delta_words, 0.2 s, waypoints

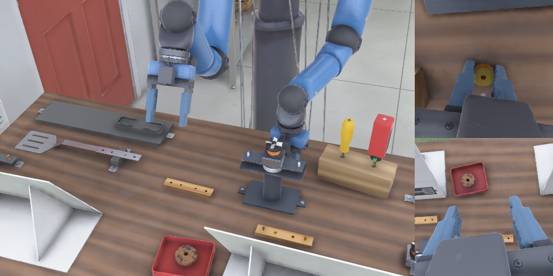R -126 689 905, -16 82 -54, -97 -3 25, 66. L 176 987 1064, 0 100 0, -83 0 56, 26. Base. Camera 1009, -3 64 77, 100 5 0

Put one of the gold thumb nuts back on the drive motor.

R right 0 L left 10 up 31 near 3 tipnear 1 ccw 1 close 7 B500500500
